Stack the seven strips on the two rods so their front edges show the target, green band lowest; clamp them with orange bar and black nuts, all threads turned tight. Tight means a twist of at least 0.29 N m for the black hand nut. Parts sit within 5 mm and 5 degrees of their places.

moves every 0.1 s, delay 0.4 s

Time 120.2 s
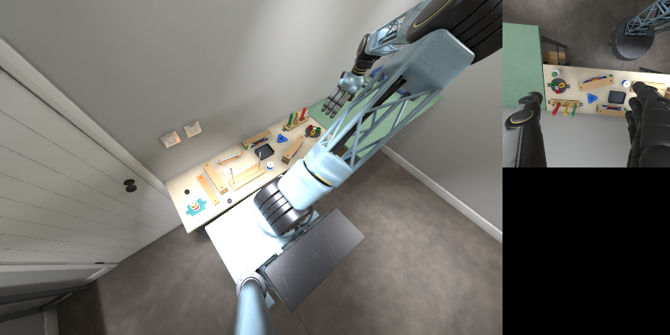C560 R618657435500600500419500441152t500408676i530590678m500590678r470590678e588533338

hold
B495500500
B483500500
B466500500
B452500499
B445500499
B444500499
B451500499
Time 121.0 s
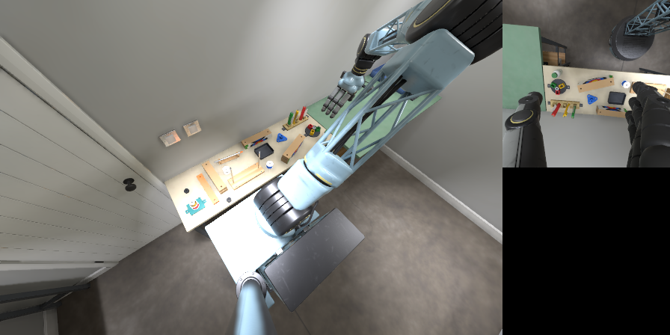C561 R618657434501600499419500441152t500408676i530590678m500590678r470590678e588533337

B463500499
R499500501 B480500500
hold
hold
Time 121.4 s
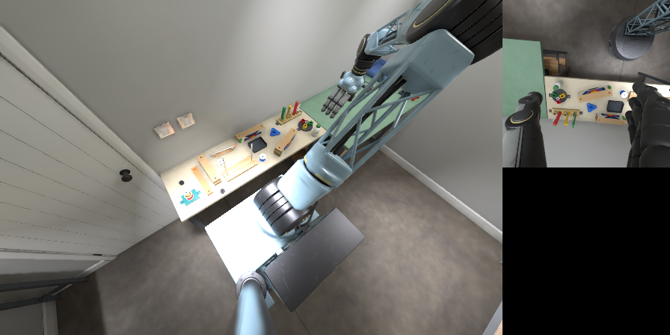C560 R618657435500600500419500441152t500408676i530590678m500590678r470590678e586533340

hold
hold
hold
hold
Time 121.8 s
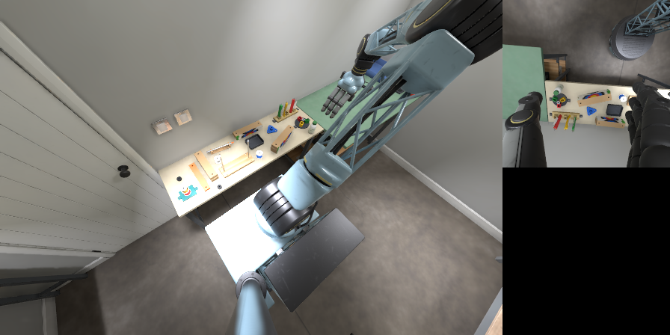C560 R618657435500600500419500441152t500408676i530590678m500590678r470590678e588533338

hold
hold
R501502499
R501507499e500507500
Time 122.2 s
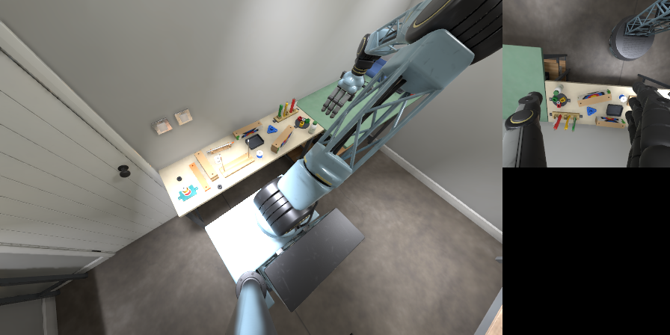C560 R618657435500600500419500441152t500408676i530590678m500590678r470590678e588533338

R500512500e500513500
R499516500e499518499
R500519500e500520499
R500524499e500523500
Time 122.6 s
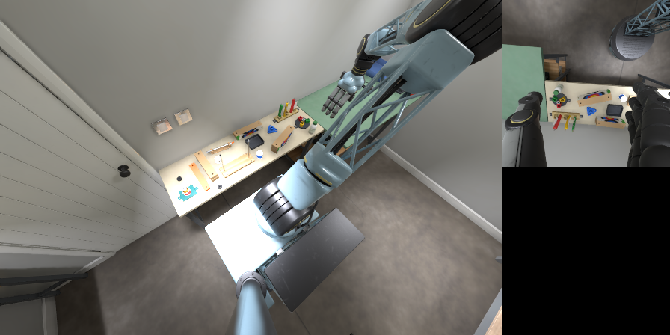C560 R618657435500600500419500441152t500408676i530590678m500590678r470590678e588533338

R500528500e501525501
R499528500e501525501
R499526500e501524501
R500523500e500522500
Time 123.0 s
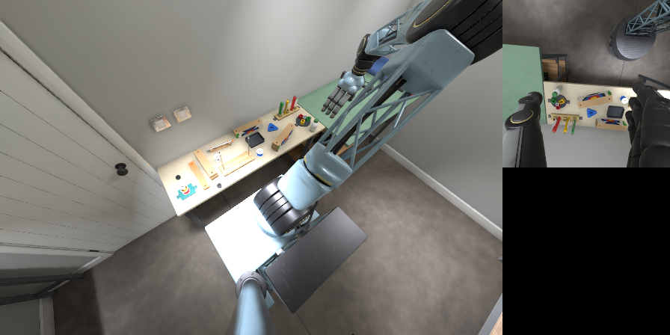C560 R618657435500600500419500441152t500408676i530590678m500590678r470590678e588532338

R500521500e500522500
R500521500e500522500
R500522500e500522500
R500522499e500522500
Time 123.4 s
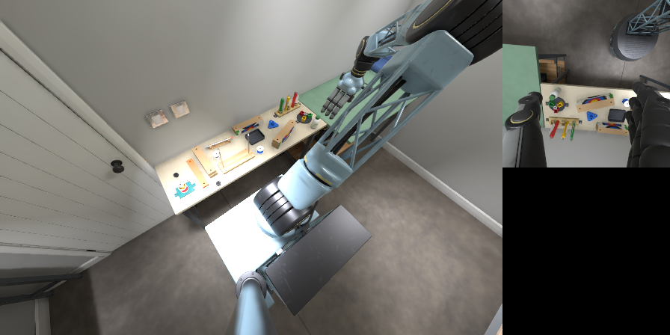C560 R618659434500600499419500441152t500408676i530590678m500590678r470590678e588532338

R499521500e499522500
R499522500e500522500
R500521500e500522500
R500521500e500522500
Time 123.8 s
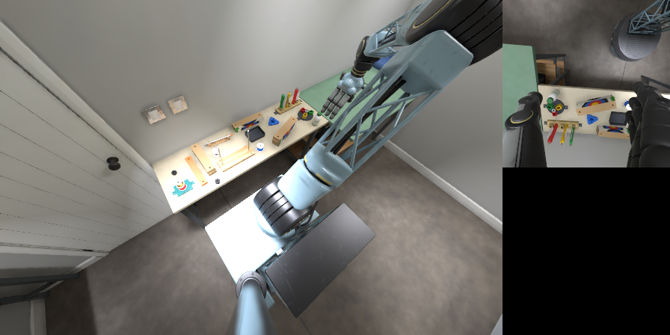C560 R618659435500600500419500441152t500408676i530590678m500590678r470590678e588533338

R500522500e500522500
R499522500e500522500
R500521499e500522499
R500521499e500522499
